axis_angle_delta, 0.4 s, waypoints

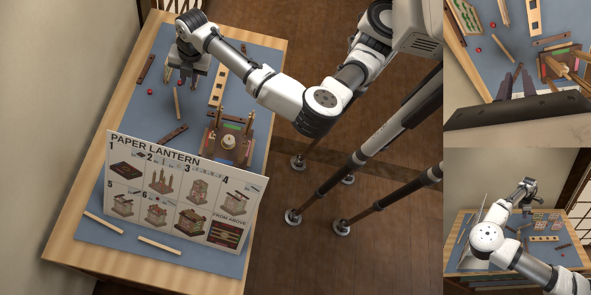R 723 146 1005, 2 0 -100, -100 1 -2, 20. Base. Camera 575 753 1852, 1 -44 -90, -97 -21 10

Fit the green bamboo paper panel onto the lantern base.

position: 9.8 -12.9 -3.9; rotation: -0.14 -0.96 0.26 1.5
